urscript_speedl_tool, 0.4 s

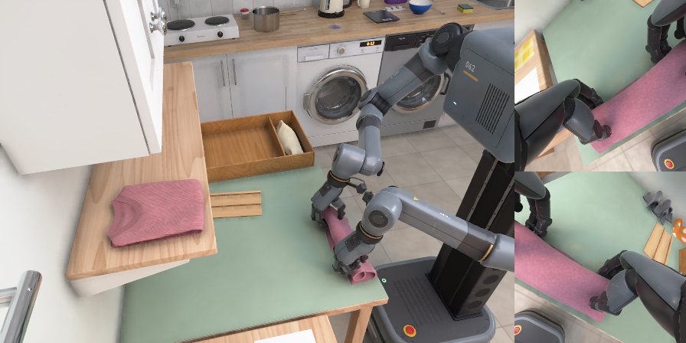R 195 841 763, 34 94 3, -93 34 -16, 33, tips 17 22 124, 26 72 125, 6 72 125, -13 40 67. L 228 841 601, 33 94 10, 92 -34 18, 33, tips 17 -22 124, 26 -72 125, 6 -72 125, -13 -40 67. Base. Camera 1699, -3 64 77, 100 5 0

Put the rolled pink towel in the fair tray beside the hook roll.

speedl(in_tool([0.003, -0.001, -0.027, -0.56, 0.01, -0.02]), a=5) # right
rq_move(149) # right
set_thumb([0.000, -0.008, 0.000]) # right
set_index([0.001, 0.005, 0.000]) # right
set_middle([0.000, 0.010, 0.000]) # right
set_ring([0.000, 0.000, 0.000]) # right
speedl(in_tool([-0.001, 0.003, -0.025, 0.55, 0.01, 0.02]), a=5) # left
rq_move(147) # left
set_thumb([0.000, 0.007, 0.000]) # left
set_index([0.001, -0.010, 0.000]) # left
set_middle([0.000, -0.011, 0.000]) # left
set_ring([0.000, 0.000, 0.000]) # left
set_base([0.000, 0.000, 0.000])
